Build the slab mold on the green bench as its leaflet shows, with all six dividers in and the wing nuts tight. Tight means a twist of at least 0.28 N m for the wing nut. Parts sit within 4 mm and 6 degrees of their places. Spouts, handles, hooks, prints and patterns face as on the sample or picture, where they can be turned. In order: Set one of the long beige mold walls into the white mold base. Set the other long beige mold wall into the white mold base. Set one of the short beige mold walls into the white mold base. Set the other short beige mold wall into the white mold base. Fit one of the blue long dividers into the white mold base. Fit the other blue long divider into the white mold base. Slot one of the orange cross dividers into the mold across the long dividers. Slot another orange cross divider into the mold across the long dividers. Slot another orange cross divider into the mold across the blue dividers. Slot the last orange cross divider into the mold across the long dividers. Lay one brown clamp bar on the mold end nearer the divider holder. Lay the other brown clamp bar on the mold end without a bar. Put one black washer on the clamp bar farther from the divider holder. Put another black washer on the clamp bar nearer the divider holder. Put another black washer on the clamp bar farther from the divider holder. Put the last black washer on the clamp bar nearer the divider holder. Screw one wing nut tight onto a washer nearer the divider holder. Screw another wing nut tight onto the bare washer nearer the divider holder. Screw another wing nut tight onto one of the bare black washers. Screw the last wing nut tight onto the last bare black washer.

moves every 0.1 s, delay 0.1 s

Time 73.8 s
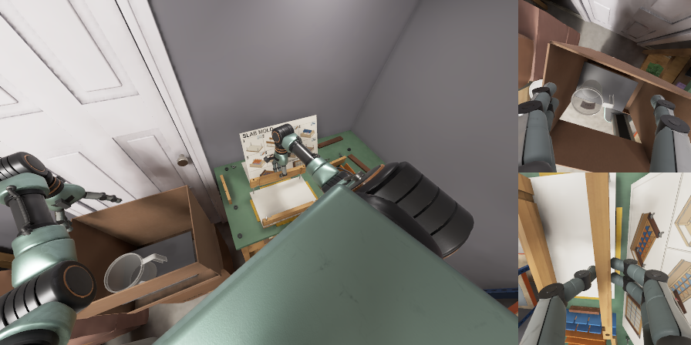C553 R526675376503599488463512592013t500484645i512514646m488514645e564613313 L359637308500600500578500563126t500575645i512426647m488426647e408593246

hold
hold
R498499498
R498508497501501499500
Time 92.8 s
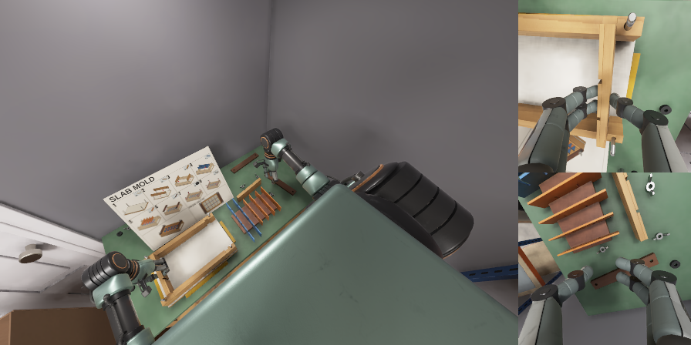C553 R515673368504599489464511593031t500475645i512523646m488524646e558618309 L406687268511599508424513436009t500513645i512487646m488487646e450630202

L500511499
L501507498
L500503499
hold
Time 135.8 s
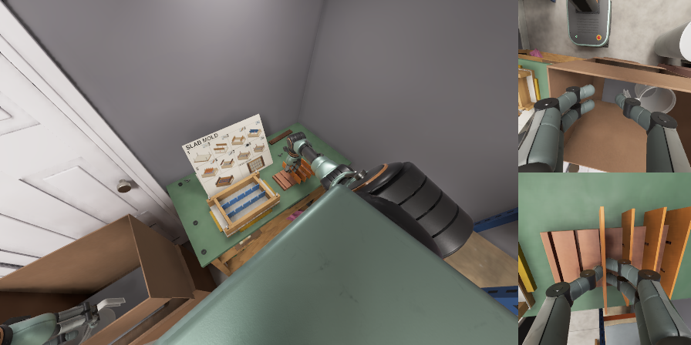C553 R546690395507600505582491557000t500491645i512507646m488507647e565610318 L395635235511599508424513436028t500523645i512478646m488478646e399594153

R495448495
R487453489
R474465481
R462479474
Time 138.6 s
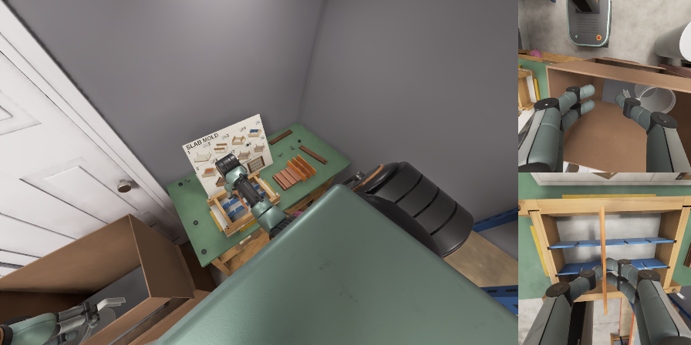C553 R476678347507600505580491559000t500491645i512507646m488507647e523626283 L395635235511599508424513436028t500523645i512478646m488478646e399594153

R501504499
R501504499
R502503500
hold
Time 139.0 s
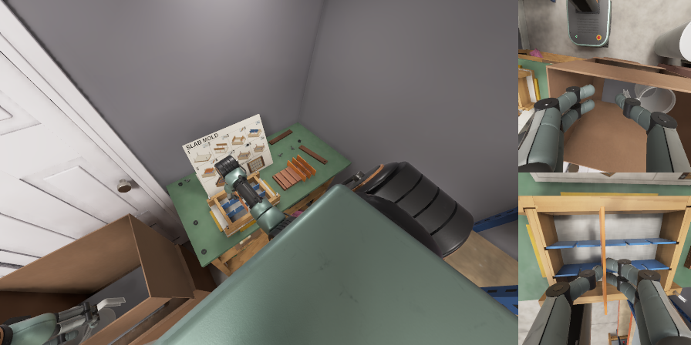C553 R476680347508600505579491560000t500491645i512507646m488507647e523626283 L395635235511599508424513436028t500523645i512478646m488478646e399594153

hold
hold
R501504499
R501509499
R501512499
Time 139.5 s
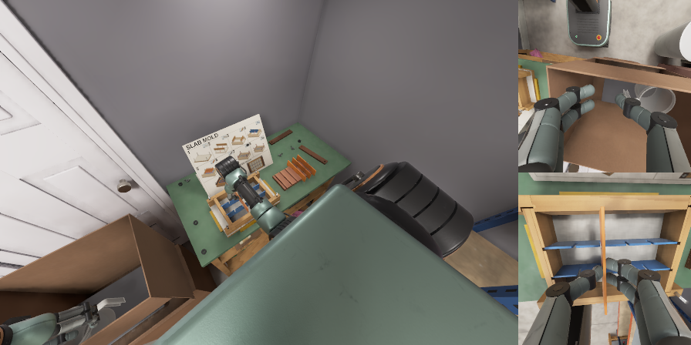C553 R476681347508600505579491560000t500491645i512507646m488507647e523626283 L395635235511599508424513436028t500523645i512478646m488478646e399594153

R501512500
R501512500
R501512500
R501512500
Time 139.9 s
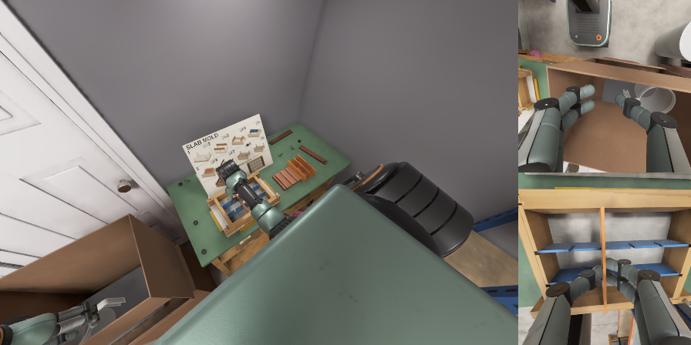C553 R476686347508600505579491560000t500491645i512507646m488507647e523626283 L395635235511599508424513436028t500523645i512478646m488478646e399594153

R502511500
R502509500
R501506500
R501503500
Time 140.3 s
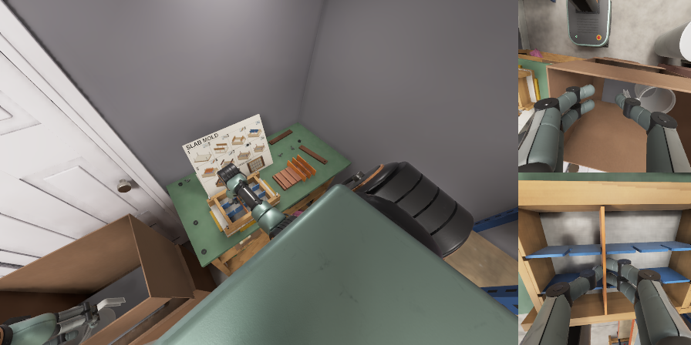C553 R476691347508600505579491560000t500491645i512507646m488507647e523626284 L395635235511599508424513436028t500523645i512478646m488478646e399594153

hold
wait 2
Rt500507497i500495498m500494497
R501498500t500501500i500499500m500499500
Rt500498500i500502500m500502500
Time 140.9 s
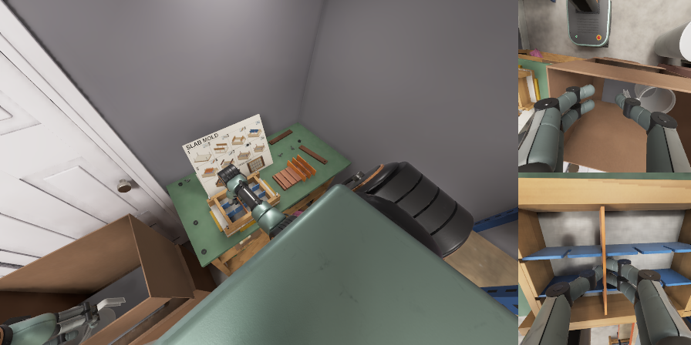C553 R476692347508600505579491560000t500491645i512507646m488507647e523626284 L395635235511599508424513436028t500523645i512478646m488478646e399594153

R501495500t500497500i500503500m500503500
R501487499t500497499i500504499m500504499
R503476500t500494500i500506500m500507500
R508465504t500496500
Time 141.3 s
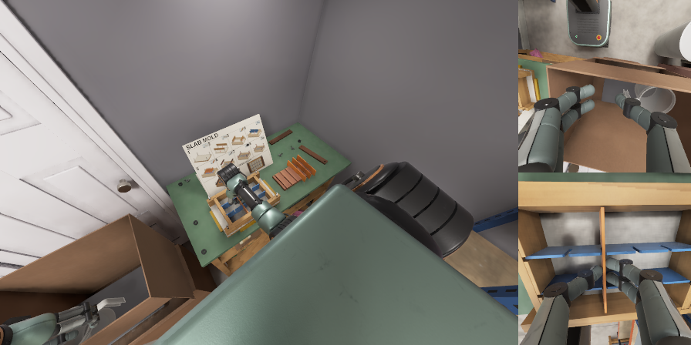C553 R476690347508600505579491560005t500488645i512510646m488509647e523626284 L395635235511599508424513436028t500523645i512478646m488478646e399594153

R515461509
R528471518500501500500m500502500
R539486526t500499500i500501500
R546498530
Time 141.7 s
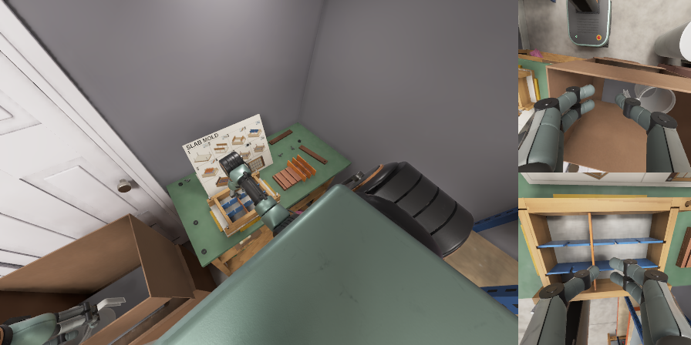C553 R482676351508600505580491560014t500484645i512515646m488515647e528627287 L395635235511599508424514436028t500523645i512478646m488478646e399594153

R547503531
R548504531
R547504531500501500500
R545503530
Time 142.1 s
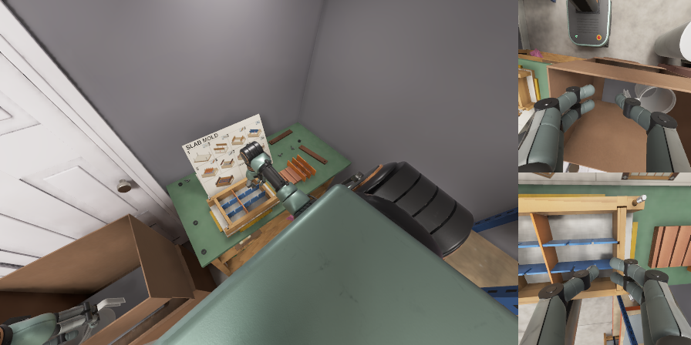C553 R500677363508600505580491559015t500483645i512515646m488515647e545625298 L395635235511599508424513436028t500523645i512478646m488478646e399594153

R545504530
R546504530
R547504530500501501500
R545504530
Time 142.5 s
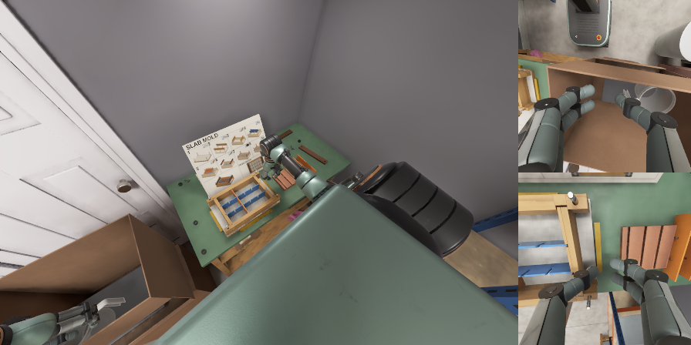C553 R519679376508600505581491558015t500483645i512515646m488515647e559619308 L395635235511599508424513436028t500523645i512478646m488478646e399594153

R546504530
R546503531
R545503529501501500500
R543503528
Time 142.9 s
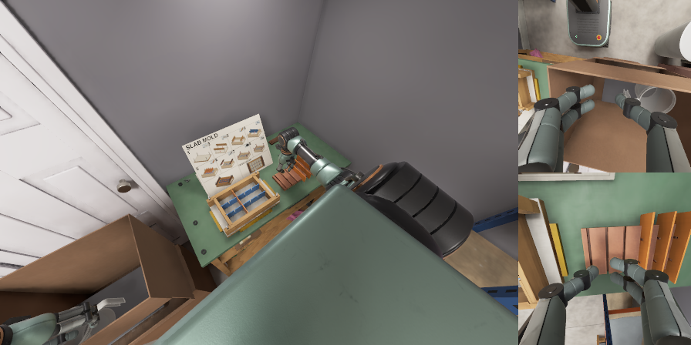C553 R537681389507600504581492558015t500483645i512515646m488515647e567611315 L395635235511599508424513436028t500523645i512478646m488478646e398594153

R538503525
R528506518
R516509509
R506507503
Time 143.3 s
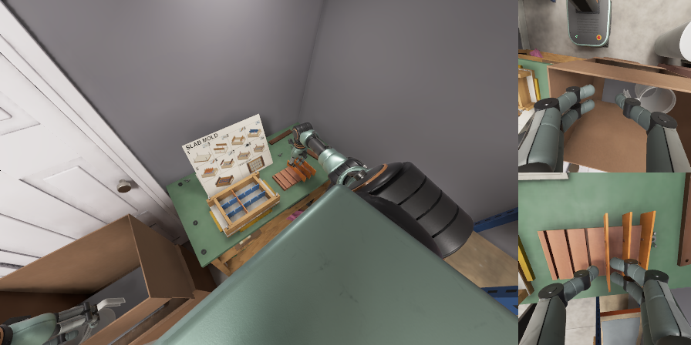C553 R553683399507600505582492557015t500483645i512515646m488515647e568606321 L395635235510599508424513436028t500523645i512478646m488478646e398594153

hold
hold
hold
R501506499
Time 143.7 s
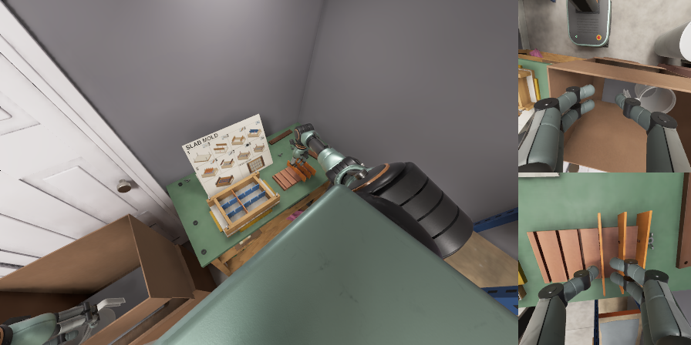C553 R554685400507600505582491557015t500483645i512515646m488515647e567605322 L395635235511599508424513436028t500523645i512478646m488478646e399594153

R501514499
R500519498
R499520498
R500516499
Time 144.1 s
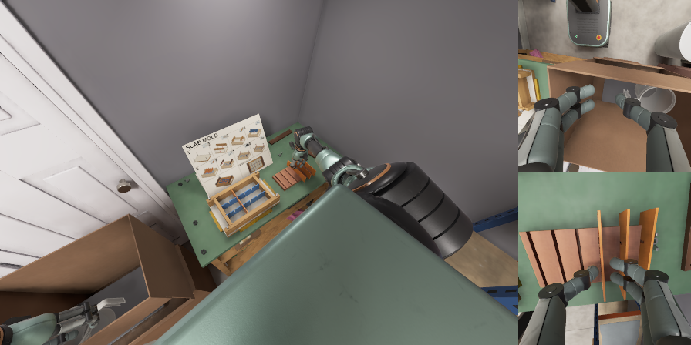C553 R554690400507600505582491557015t500483645i512515646m488515647e564606323 L395635235510599508424513436028t500523645i512478646m488478646e398594153

R500512498
R501505499
hold
hold
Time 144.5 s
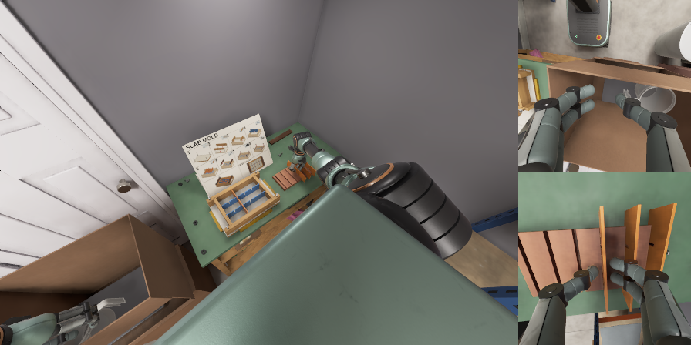C553 R554695400507600505582491557015t500483645i512515646m488515647e560606324 L395635235511599508424513436028t500523645i512478646m488478646e399594153

hold
Rt500503500i500496500m500496500
Rt500504500i500495500m500495500
Rt500504500m500495500
Rt500504500i500495500m500495500
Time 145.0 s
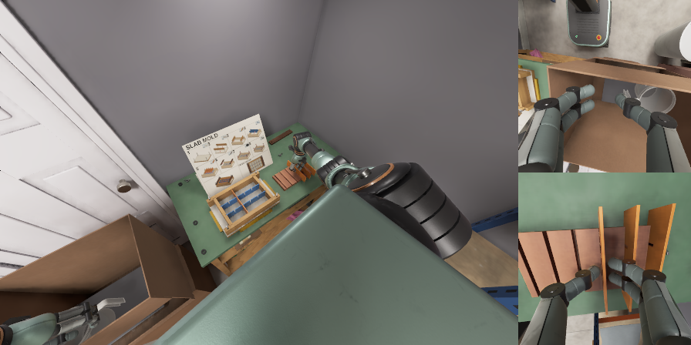C553 R554695400507600505582491557009t500486645i512512647m488512647e560606324 L395635235511599508424513436028t500523645i512478646m488478646e398594153

Rt500504500i500495500m500495500
Rt500504500i500495500m500495500
Rt500504500i500495500m500495500
Rt500502499i500498499m500497499
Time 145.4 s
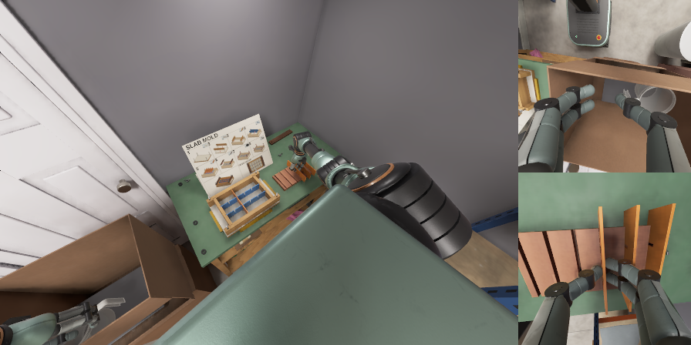C553 R554695400507600505582491557001t500489646i512508647m488508647e560606324 L395635235511599508424513436028t500523645i512478646m488478646e398594153

Rt500508496i500494497m500494497
Rt500513493i500490495m500490494
Rt500514493i500490495m500489495
Rt500514493i500489495m500489495
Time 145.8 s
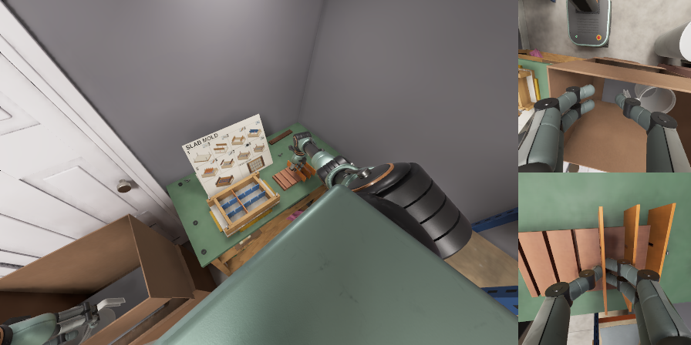C553 R554695400507600505582491557000t500491645i512507646m488506646e560606324 L395635235511599508424513436028t500523645i512478646m488478646e398594153

hold
hold
R500487499
R500473499
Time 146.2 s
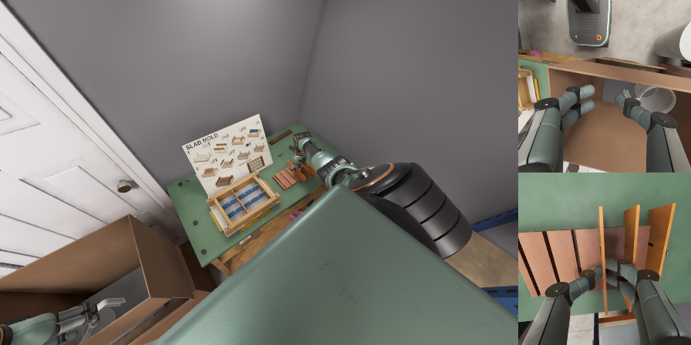C553 R554695400507600505582491557000t500491645i512507646m488506646e560606324 L395635235511599508424513436028t500523645i512478646m488478646e398594153

R501458499500499500500
R501451497500496500500
R497456492500485500500
R491468486500474500500
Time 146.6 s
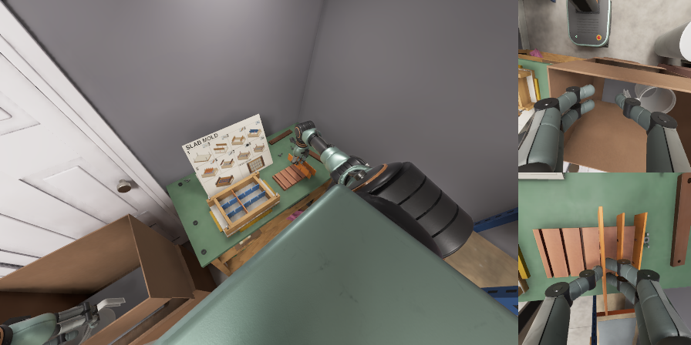C553 R554678400507600506579491561000t500491645i512506646m488506646e570605321 L395635235511599508424513436028t500523645i512478646m488478646e398594153

R480484481499468500500
R471493478500466500500
R466499476500466501500
R466499477500467501500
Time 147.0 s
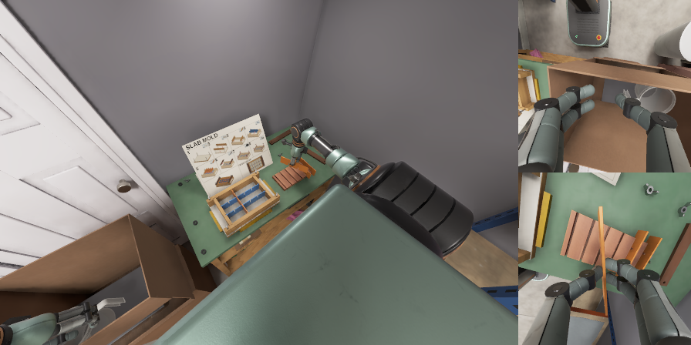C553 R545672392504600509544490589000t500491645i512506646m488506646e577605317 L395635235510599508424513436028t500523645i512478646m488478646e398594153

R466500477499467500500
R468500477500467500500
R467499476500466500500
R467499477500467500500
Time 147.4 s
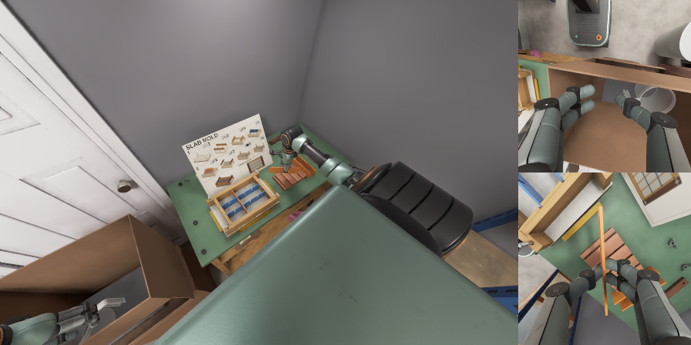C553 R531673383500600509498491600000t500491645i512506646m488506646e576610312 L395635235511599508424513436028t500523645i512478646m488478646e398594153

R466499476499467500500
R466499476499467501500
R466499476500466501500
R466499477500466501500
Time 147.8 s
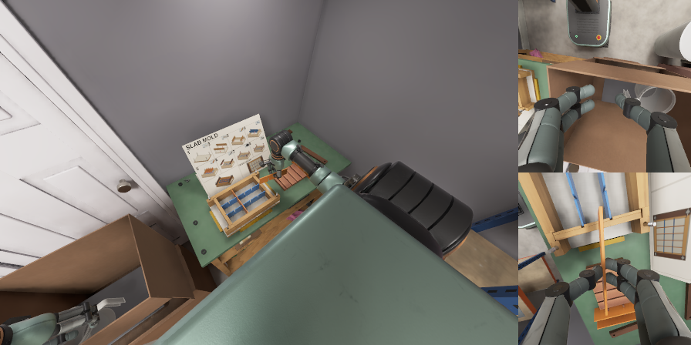C553 R517672373495600508453491588000t500491645i512506646m488506646e570616307 L395635235511599508424513436028t500523645i512478646m488478646e399594153

R467499477500466500500
R467499477500466500500
R466499477500466500500
R466499477500467500500
